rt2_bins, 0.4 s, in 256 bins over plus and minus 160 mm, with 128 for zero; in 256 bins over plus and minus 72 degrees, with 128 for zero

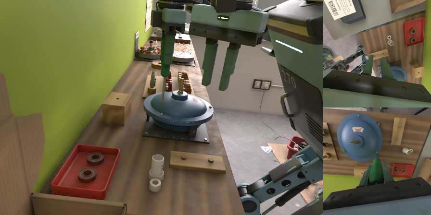R 494 53 240, 0 0 -100, -28 96 0, 27. L 399 268 258, 1 -1 -100, 87 -50 1, 22. Base. Camera 484 689 387, 1 -91 -42, -99 -5 9

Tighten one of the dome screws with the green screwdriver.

0 128 128 128 128 128 133 255 128 128 128 128 128 128 205 128 128 128
